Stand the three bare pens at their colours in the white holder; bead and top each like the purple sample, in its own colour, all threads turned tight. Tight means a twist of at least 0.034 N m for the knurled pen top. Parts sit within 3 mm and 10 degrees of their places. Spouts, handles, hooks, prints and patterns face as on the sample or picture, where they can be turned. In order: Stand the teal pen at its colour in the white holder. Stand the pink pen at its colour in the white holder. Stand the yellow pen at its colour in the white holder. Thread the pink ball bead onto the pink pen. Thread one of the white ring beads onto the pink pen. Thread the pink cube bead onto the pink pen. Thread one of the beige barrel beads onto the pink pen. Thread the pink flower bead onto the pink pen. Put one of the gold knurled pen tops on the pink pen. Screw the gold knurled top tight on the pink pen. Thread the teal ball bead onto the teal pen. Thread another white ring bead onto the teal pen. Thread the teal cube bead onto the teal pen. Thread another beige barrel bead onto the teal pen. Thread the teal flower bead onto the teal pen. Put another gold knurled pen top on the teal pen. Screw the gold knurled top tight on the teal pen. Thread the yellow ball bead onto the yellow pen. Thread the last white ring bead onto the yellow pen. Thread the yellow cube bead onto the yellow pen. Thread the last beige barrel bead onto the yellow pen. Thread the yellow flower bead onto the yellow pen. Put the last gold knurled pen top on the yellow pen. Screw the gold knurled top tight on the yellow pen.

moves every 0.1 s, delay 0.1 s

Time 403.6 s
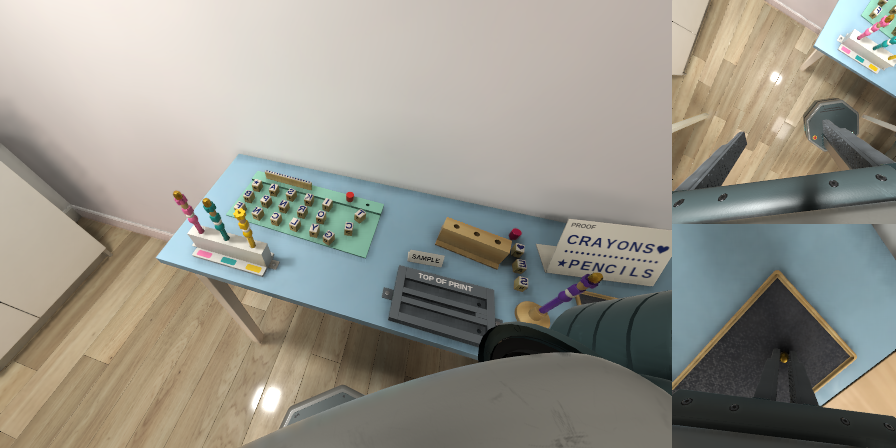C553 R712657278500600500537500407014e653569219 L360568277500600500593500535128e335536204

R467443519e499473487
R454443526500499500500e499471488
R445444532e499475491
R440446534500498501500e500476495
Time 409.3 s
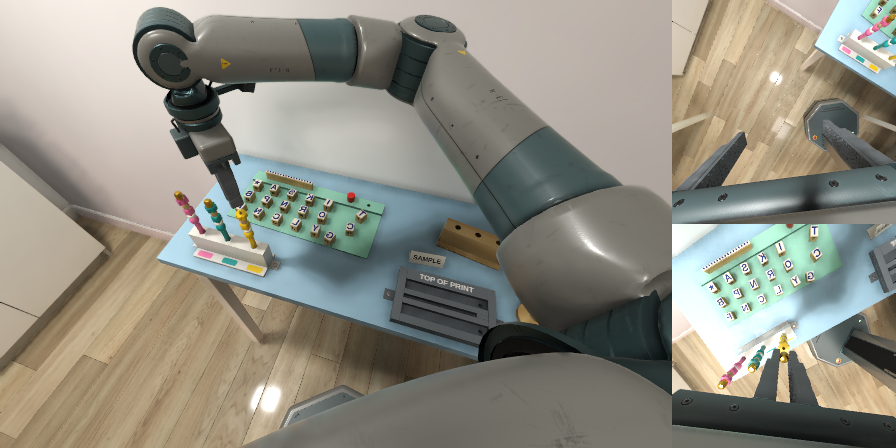C553 R449603341500600500557500418014e532547360 L361568277500600500594500535128e337535203

R502518500
R502518500
R502514499
R502510499
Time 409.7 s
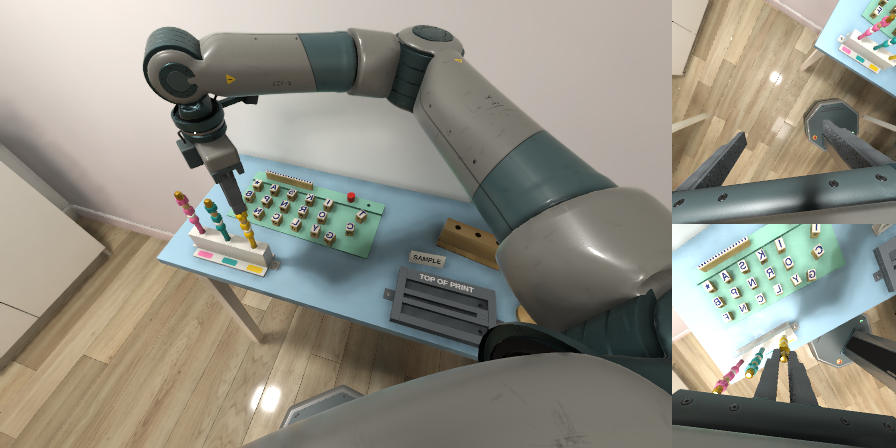C553 R450609341500600500557500418014e532550360 L361568277500600500593500535128e337535203

R502505499
hold
hold
hold
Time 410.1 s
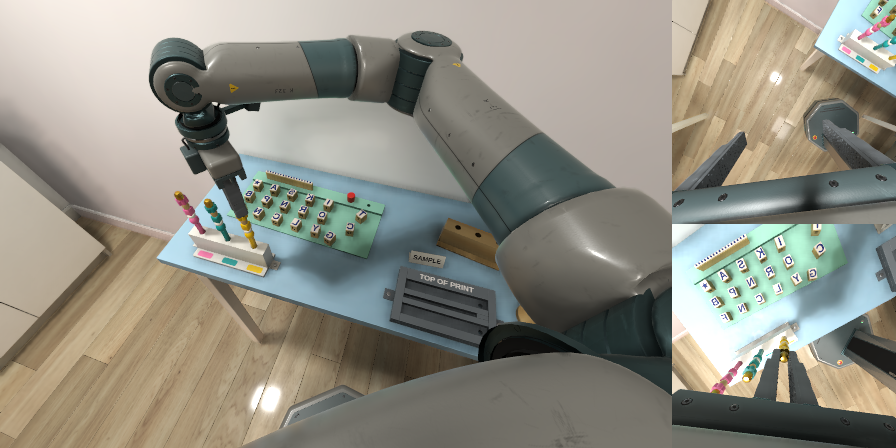C553 R450611341500600500557500418014e532552360 L361568277500600500593500535128e337535203

hold
R501500499500509500500
R501500499500524500500
R501500499500539500500
R501500499500547500500
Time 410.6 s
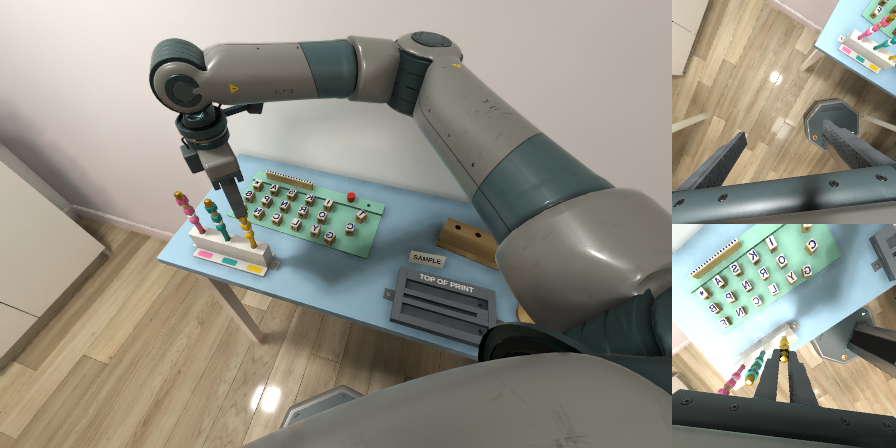C553 R450611341500600500539500408014e532552360 L361568277500600500593500535128e337535203

R501500499500550500500
R501500500500551500500
R502500500500552500500
R502500499500552500500
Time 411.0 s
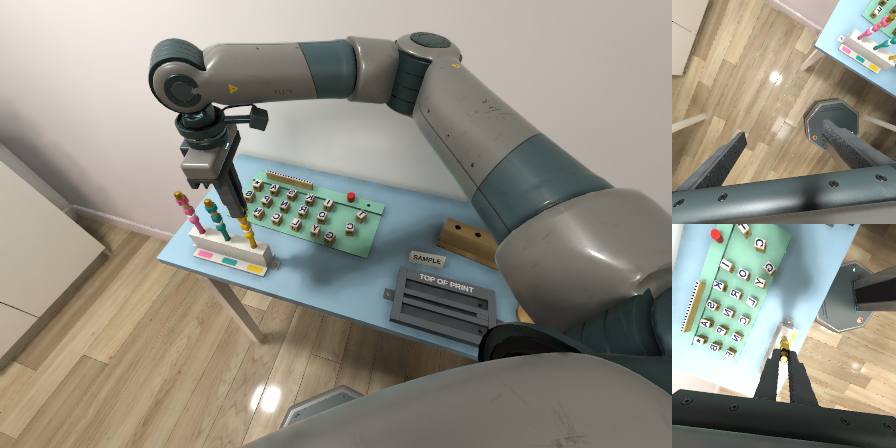C553 R449611341500600500482500402014e532552360 L361568277500600500593500535128e337535203

R502500499501551500500
R501500499501551500500
R501500499501551500500
R501500500500552500500
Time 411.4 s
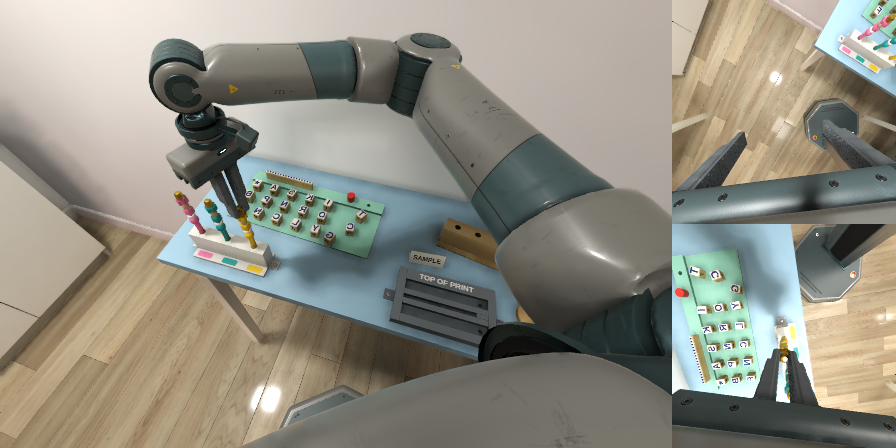C553 R449611341500600500431500428014e532552360 L361568277500600500593500535128e337535203

R501500500500552500500
R502500500500552500500
R502500499501551500500
R502500499501551500500
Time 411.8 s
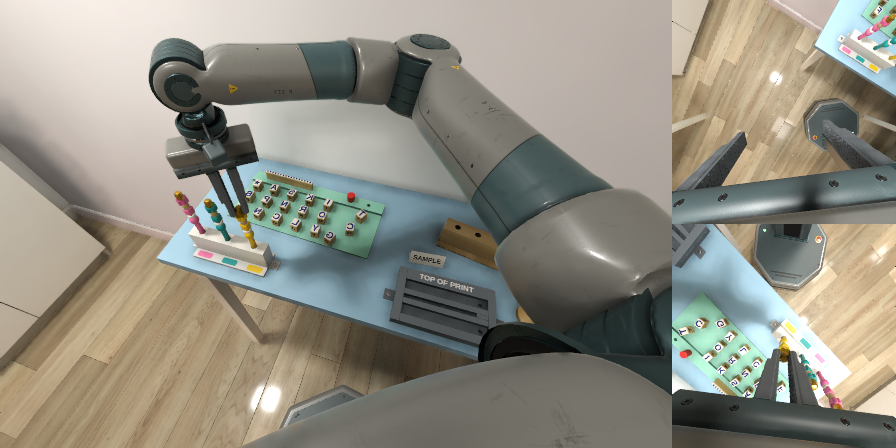C553 R449611341500600499402500478014e532553360 L361568277500600500593500535128e337535203

R501500499501551500500
R501500500500552500500
R501500500500552500500
R501500500500552500500
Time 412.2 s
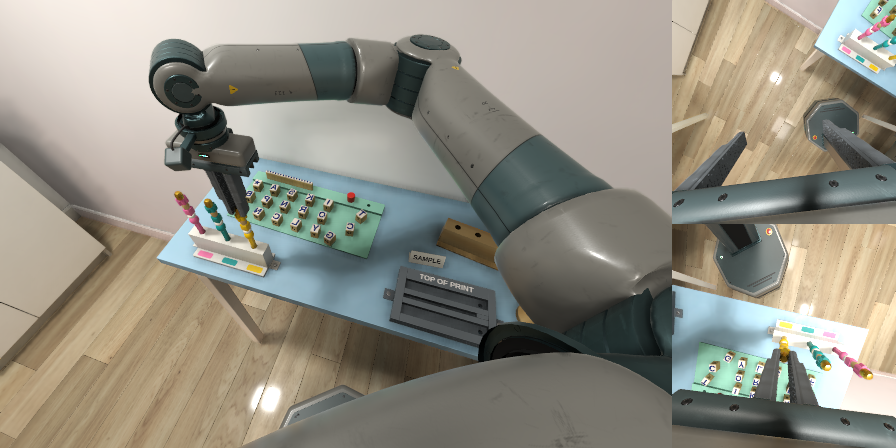C553 R449612341500600500407500536014e532553360 L361568277500600500594500535128e337535203

R502500499500551500500
R502500499501539500500
R502500499501524500500
hold
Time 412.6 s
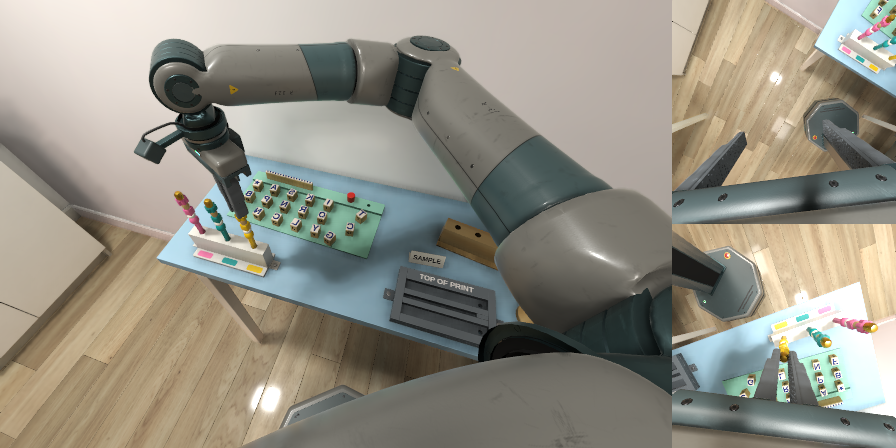C553 R449612341500600500433500575014e532553360 L361568277500600500593500535128e337535203

hold
hold
hold
R501500500500477500510
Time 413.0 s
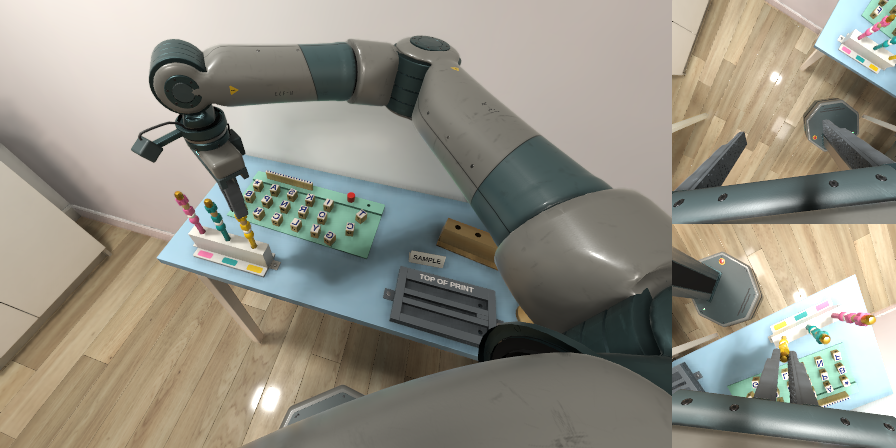C553 R449612341500600500436500577014e532553360 L361568277500600500593500535128e337535203

R501500500500455500500
R501499500500437500500
R502498500500432500500
R502498500500431500500
